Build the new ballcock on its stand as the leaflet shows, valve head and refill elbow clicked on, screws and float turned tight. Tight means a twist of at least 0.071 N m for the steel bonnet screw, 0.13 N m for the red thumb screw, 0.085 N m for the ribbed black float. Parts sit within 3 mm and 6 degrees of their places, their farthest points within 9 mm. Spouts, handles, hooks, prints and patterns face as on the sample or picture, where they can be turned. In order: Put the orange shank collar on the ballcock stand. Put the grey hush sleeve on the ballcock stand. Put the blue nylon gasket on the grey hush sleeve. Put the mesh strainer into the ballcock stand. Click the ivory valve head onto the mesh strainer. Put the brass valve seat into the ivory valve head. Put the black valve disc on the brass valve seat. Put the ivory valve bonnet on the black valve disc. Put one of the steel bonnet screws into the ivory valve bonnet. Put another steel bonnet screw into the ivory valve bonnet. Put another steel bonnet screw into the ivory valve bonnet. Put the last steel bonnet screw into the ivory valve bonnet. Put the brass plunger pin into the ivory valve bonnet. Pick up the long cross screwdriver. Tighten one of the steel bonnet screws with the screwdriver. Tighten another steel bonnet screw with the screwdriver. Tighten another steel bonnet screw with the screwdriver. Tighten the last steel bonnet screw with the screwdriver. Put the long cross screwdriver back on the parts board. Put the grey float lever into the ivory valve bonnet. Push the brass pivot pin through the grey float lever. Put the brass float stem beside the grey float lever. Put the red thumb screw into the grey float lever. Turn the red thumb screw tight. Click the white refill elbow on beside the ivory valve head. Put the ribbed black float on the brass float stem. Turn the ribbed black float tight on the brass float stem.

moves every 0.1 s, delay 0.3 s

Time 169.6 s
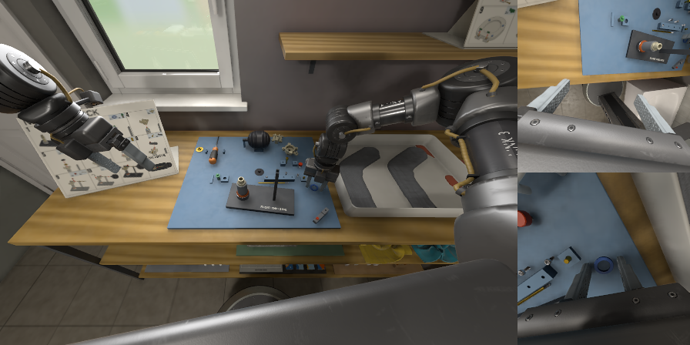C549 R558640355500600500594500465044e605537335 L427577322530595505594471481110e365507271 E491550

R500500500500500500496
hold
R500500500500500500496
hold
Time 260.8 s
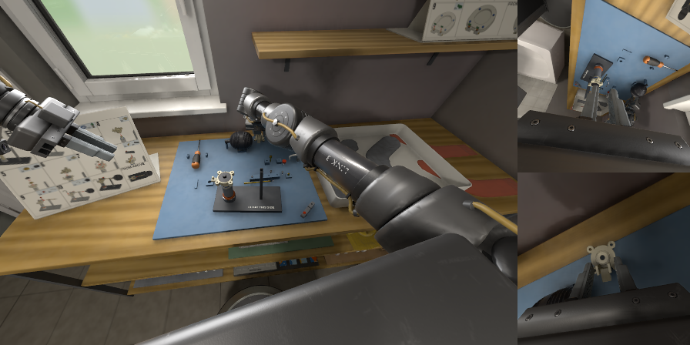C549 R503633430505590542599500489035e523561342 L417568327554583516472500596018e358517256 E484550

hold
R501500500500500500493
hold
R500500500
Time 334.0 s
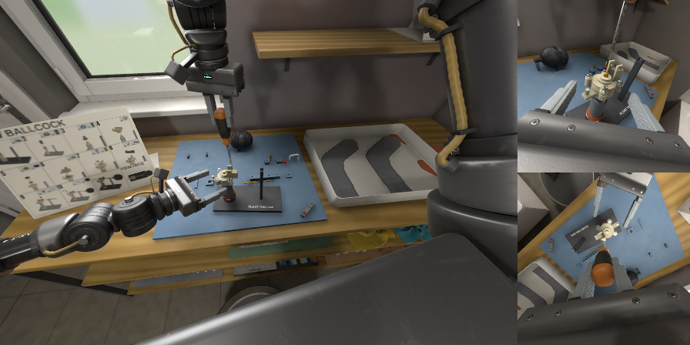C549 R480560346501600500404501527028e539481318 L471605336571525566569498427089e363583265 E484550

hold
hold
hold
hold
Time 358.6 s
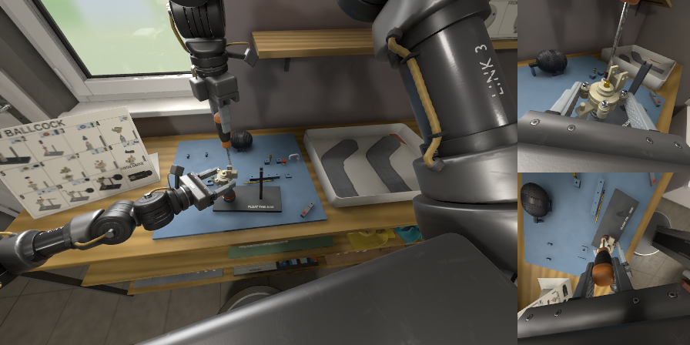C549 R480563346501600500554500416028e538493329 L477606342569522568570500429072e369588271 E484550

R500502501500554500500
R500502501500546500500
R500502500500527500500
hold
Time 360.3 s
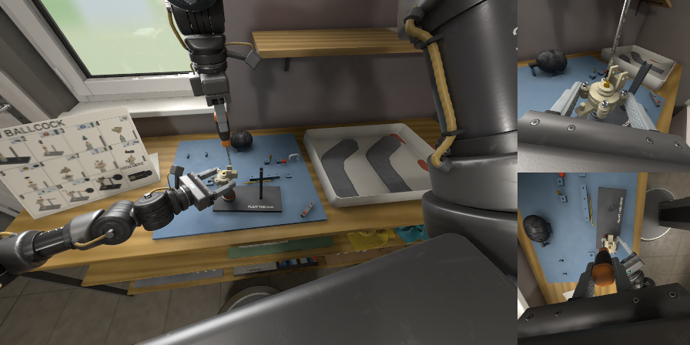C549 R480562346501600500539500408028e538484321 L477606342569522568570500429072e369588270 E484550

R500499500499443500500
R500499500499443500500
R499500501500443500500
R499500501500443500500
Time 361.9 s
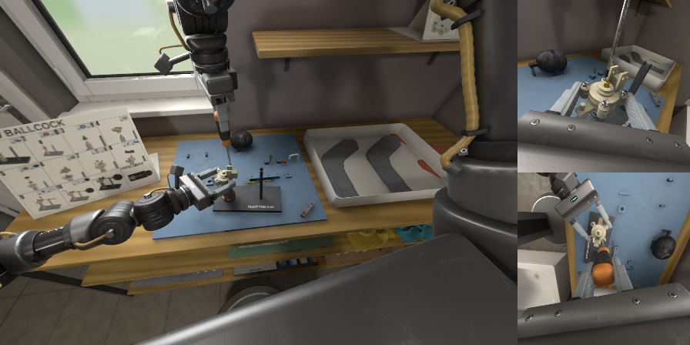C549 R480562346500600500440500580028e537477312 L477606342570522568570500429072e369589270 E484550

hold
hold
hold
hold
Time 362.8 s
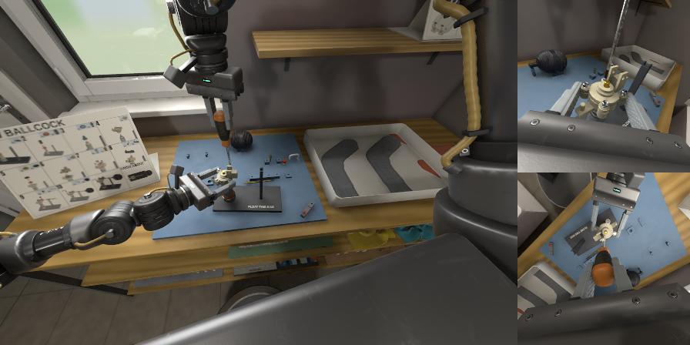C549 R480562346500600500405500531028e537476311 L477606342570522568570500429072e369588270 E484550

R500503501500549500500
R500503500500554500500
R500502500500554500500
R500502500500554500500
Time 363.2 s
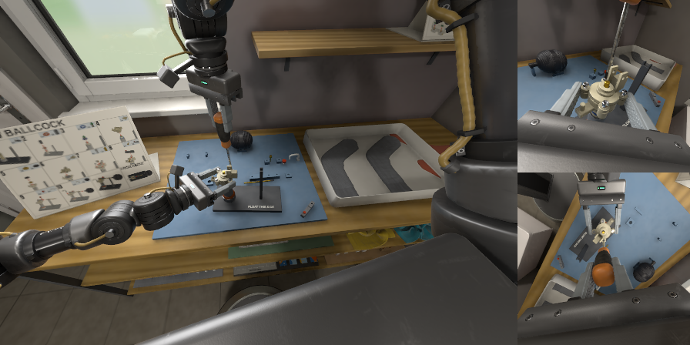C549 R480563345501600500423501564028e537478313 L477606342569522568570500429072e369588271 E484550

R500502501500554500500
R500502500500554500500
R500502500500555500500
R500502500500555500500
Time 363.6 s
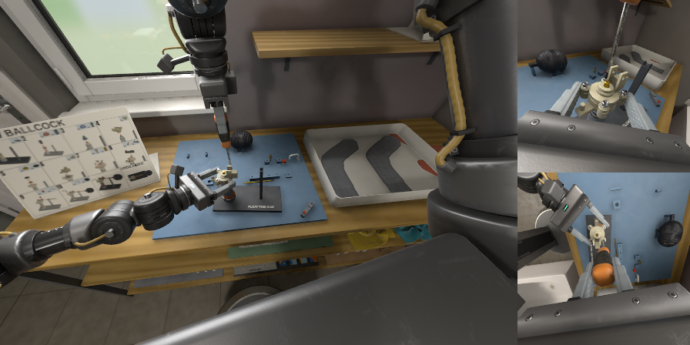C549 R480563345501600500488500599028e538481317 L477606342569522568570500429072e369588271 E484550

R501502500500554501500
R501501500500554501500
R500502500500554500500
R499502500500554500500
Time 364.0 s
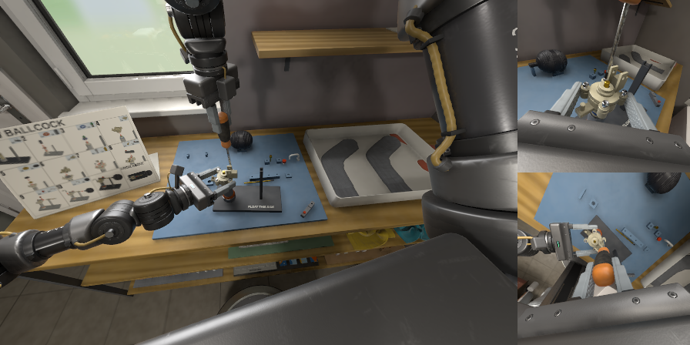C549 R480563346501600501561499579028e539485322 L477606342569522568570500429072e369588271 E484550

R500502500500554500500
R500502500500554500500
R500502500500554500500
R500502500500554500500
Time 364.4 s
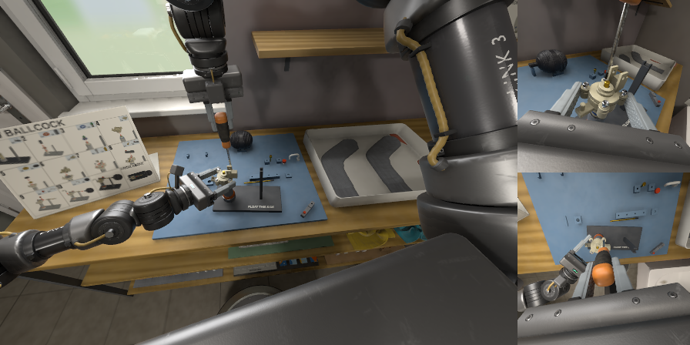C549 R480563346501600501600499506028e539490327 L477606342569522568570500429072e369588271 E484550

R500502500500555500500
R500502500500554500500
R500502500500554500500
R500502500500554500500
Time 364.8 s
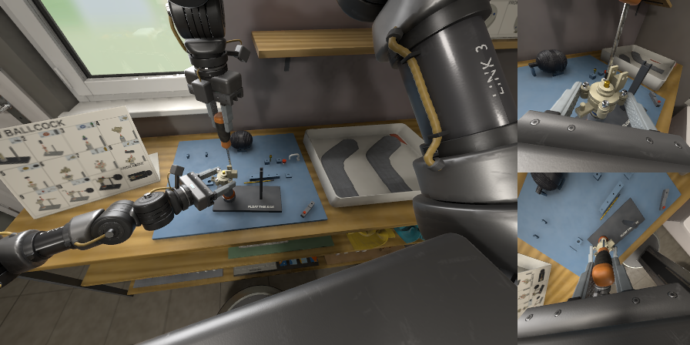C549 R480563346501600501576500435028e539493329 L477606342569522568570500429072e369588271 E484550

R500502500500554500500
R500503500500555500500
R500503500500554500500
R500502500500545500500
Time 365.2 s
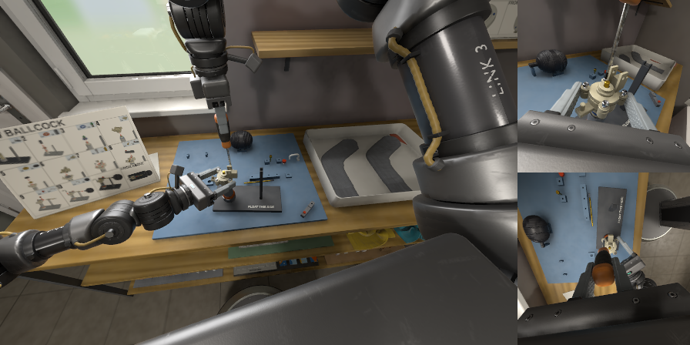C549 R480563345501600501520500402028e539493329 L477606342569522568570500429072e369588271 E484550

R499502501500526500500
hold
hold
R500502500500500500500
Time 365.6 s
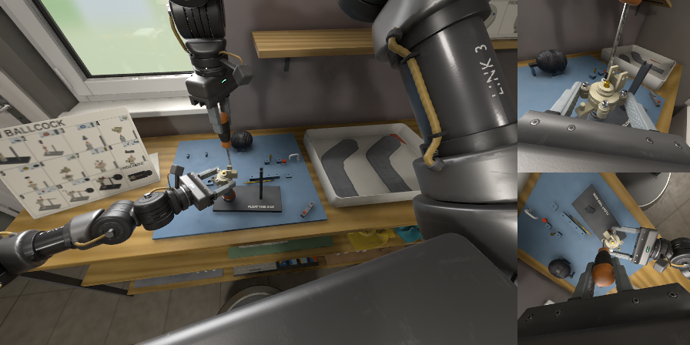C549 R480563345501600500454501411028e539493329 L477606342569522568570500429072e369588271 E484550

R500500500
R500498500
R500496500500499500500
R499496500500482500500e500483486
R499498500499460500500e500478481
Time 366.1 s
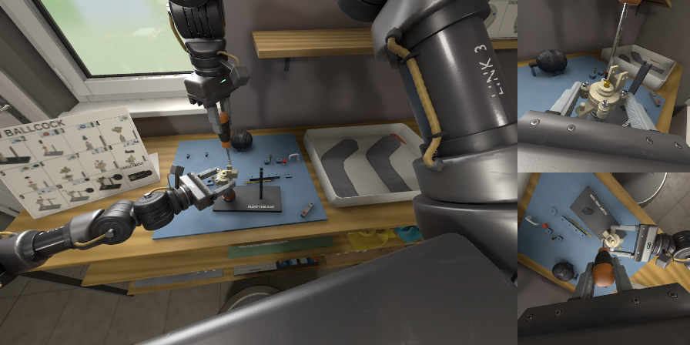C549 R480563345501600500450501413028e538493329 L477606342569522568570500429072e369588271 E484550

R500498500499446500500
R500499501500443500500
R500500501500443500500
R500500500500443500500e501489489
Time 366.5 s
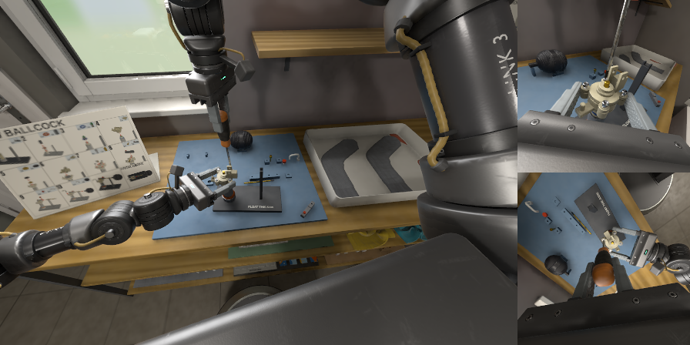C549 R480562345501600500475500403028e538488324 L477606342569522568570500429072e369588270 E484550

R500500500499443500500
R500499500500442500500
R500500500500443500500
R500500500500443500500e499490487
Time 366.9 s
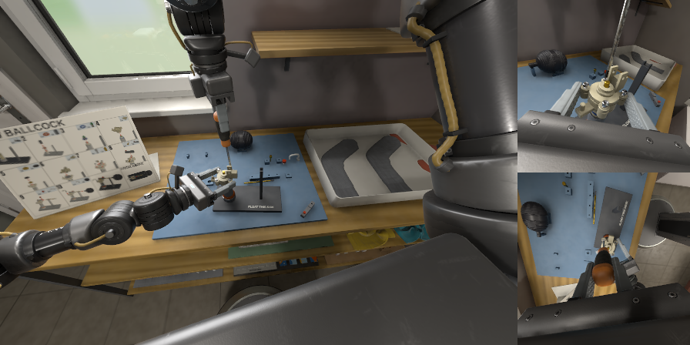C549 R480562345501600501562500422028e538482319 L477606342569522568570500429072e369588270 E484550

R500500500499443500500
R499499500499443500500
R499499500499443500500
R500500500500442500500e499495494
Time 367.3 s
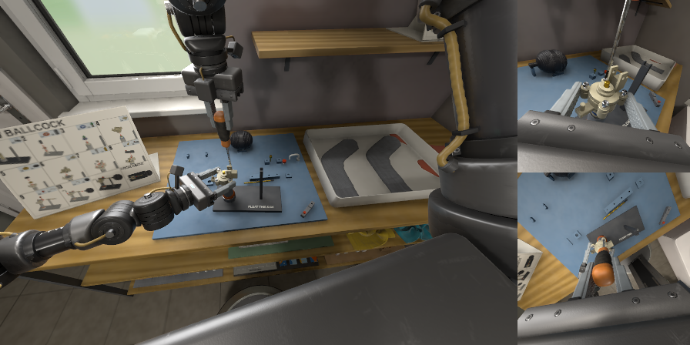C549 R480562345501600501598499482028e538480315 L477606342569522568570500429072e369588270 E484550

R500500501500442501500e502498499
R500500501499443501500e501500501
R500500501499442500500e500501501
R500499500500442500500e500501501
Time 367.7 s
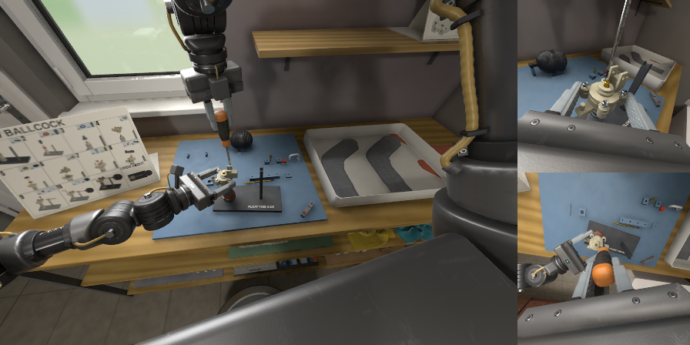C549 R480562345501600501580499559028e537477311 L477606342570522568570500429072e369588271 E484550

R500499499500442500500e500500501
R500500500499443500500e499500500
R500500500499443500500e499500500
R500500500500443500500e500501501
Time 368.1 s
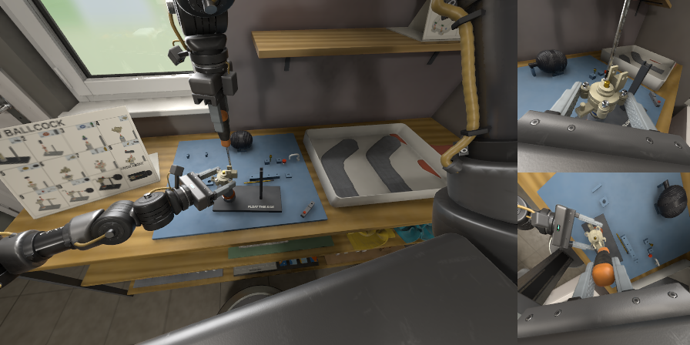C549 R480562346500600500511500599028e537477312 L477606342569522568570500429072e369588270 E484550

R500500500500442500500
R500500500499444500500e498499498
R499499500499461500500
R500500500500482500500
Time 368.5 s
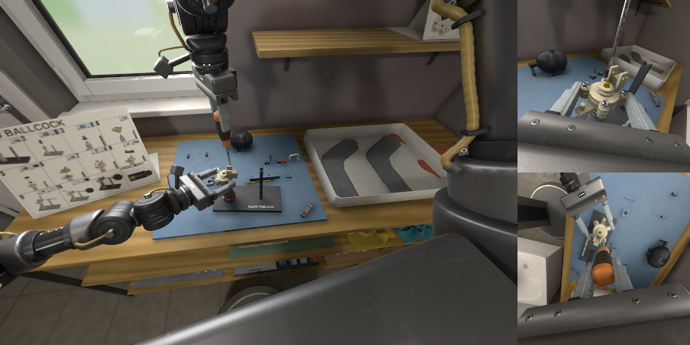C549 R480562345500600500428500569028e537477311 L477606342570522568570500429072e369588270 E484550

hold
R500500500
hold
hold
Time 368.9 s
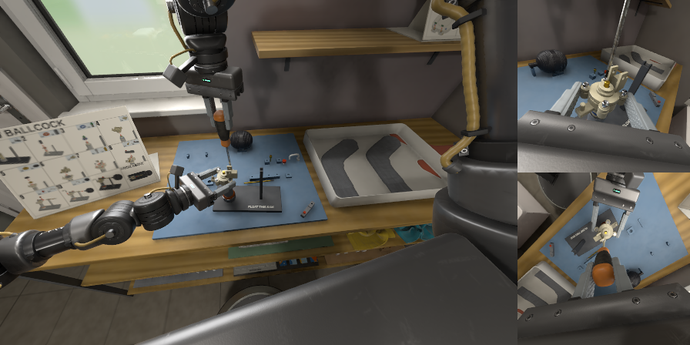C549 R480562345501600500405501530028e537476311 L477606342570522568570500429072e369588270 E484550

R500501500
R500502500500502500500
R499503500500507500500
R499503500500518500500
R500503500500534500500
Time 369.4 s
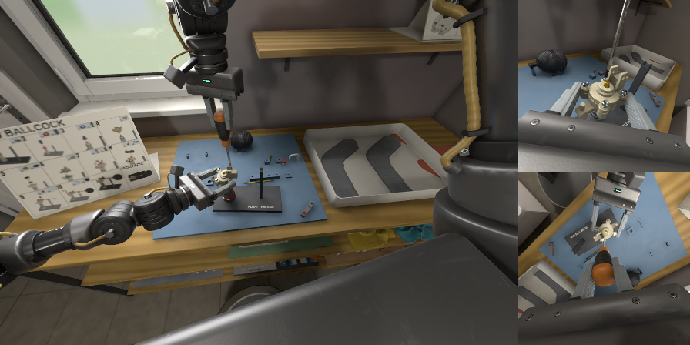C549 R480562345501600500405501530028e537476311 L477606342570522568570500429072e369588270 E484550

R500503500500547500500
R500503500500552500500
R500503500500554500500
R500502500500554501500
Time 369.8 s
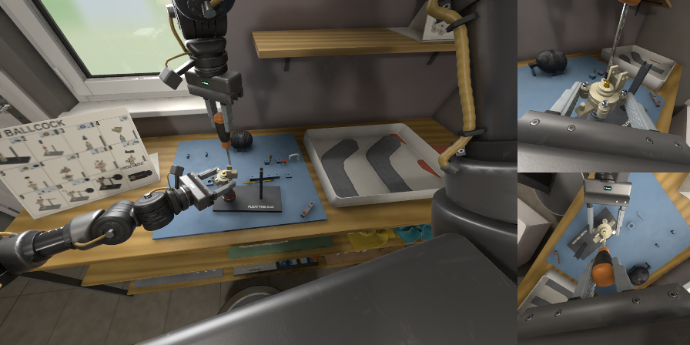C549 R480563345501600500421501561028e537479314 L477606342569522568570500429072e369588271 E484550

R500502501500554501500
R500502501500554500500
R500502500500554500500
R500502500501554500500
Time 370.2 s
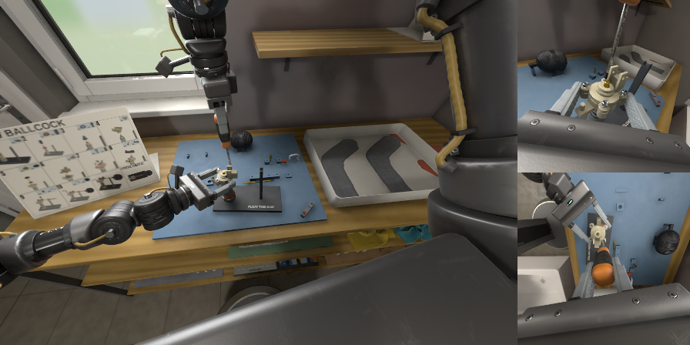C549 R480563345501600500475500597028e538481318 L477606342569522568570500429072e369588271 E484550

R500502500500554500500
R500502501500554500500
R500502500500554500500
R500502500500554500500
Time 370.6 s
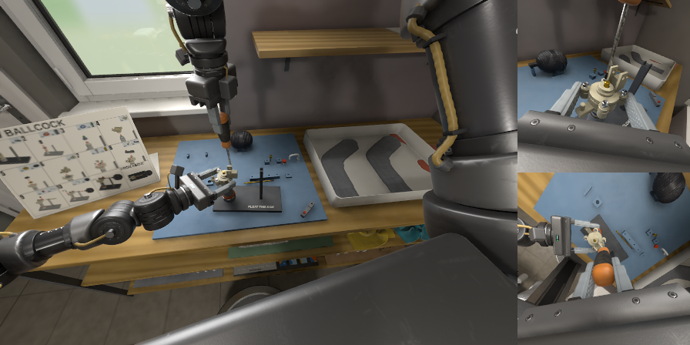C549 R480563345501600501557499582028e539486323 L477606342569522568570500429072e369588271 E484550

R500502500500554500500
R500502500500554500500
R500502500500554500500
R500502500500555500500
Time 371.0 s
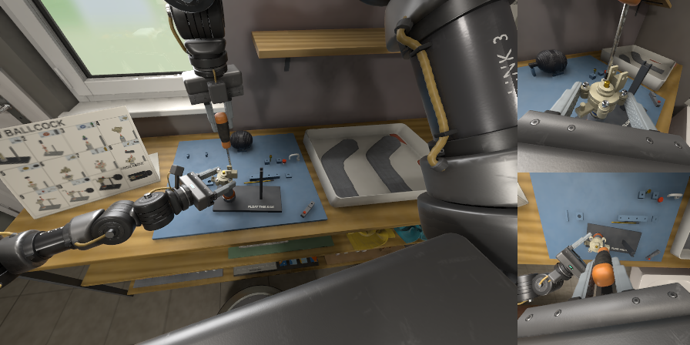C549 R480563346501600501598499519028e538490327 L477606342569522568570500429072e369588271 E484550

R500501500500554500500
R500502500501554500500
R500502500501554500500
R500502500500553500500
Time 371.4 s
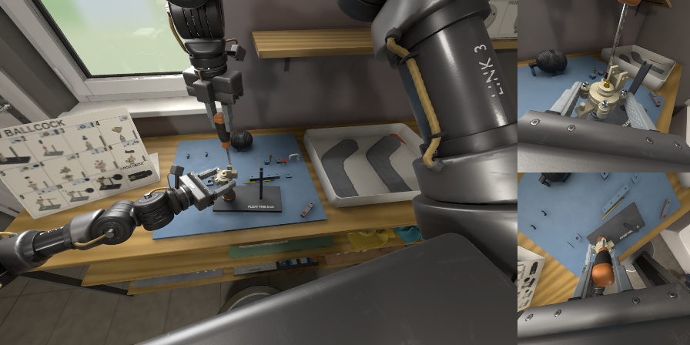C549 R480563346501600501584499445028e538493329 L477606342569522568570500429072e369588270 E484550

R500502500500553500500
R500503500500553500500
R500502500500553500500
R500502500500549500500
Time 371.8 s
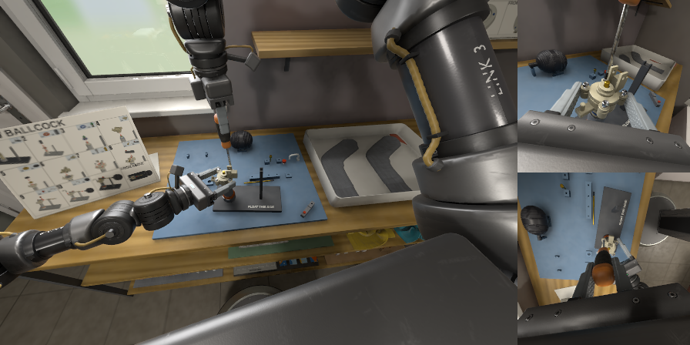C549 R480563346501600500522500403028e538493329 L477606342569522568570500429072e369588271 E484550

R500502500500531500500
R500502500500512500500
hold
hold
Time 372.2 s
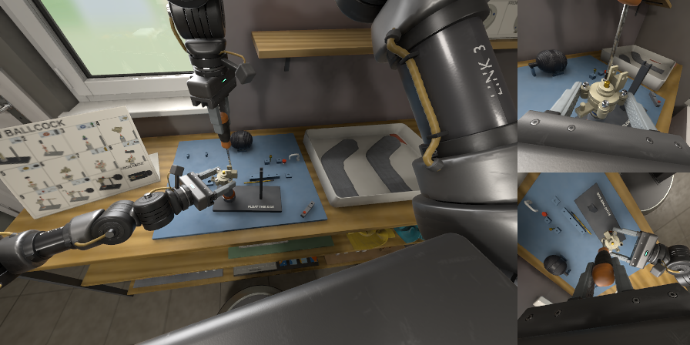C549 R480563346501600500459501409028e538493329 L477606342569522568570500429072e369588271 E484550

R499503500500513500500e500494495
R499503500500525500500e501490492
R500503500500520500500
hold
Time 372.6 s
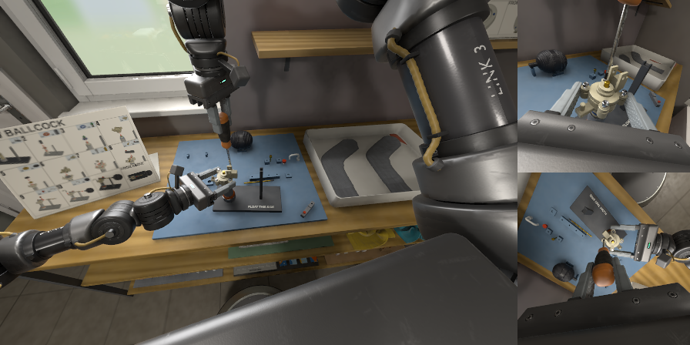C549 R480563345501600500450501414028e538493329 L477606342569522568570500429072e369588271 E484550

R500503501499502500500
hold
hold
R499504500500513500500e500495495
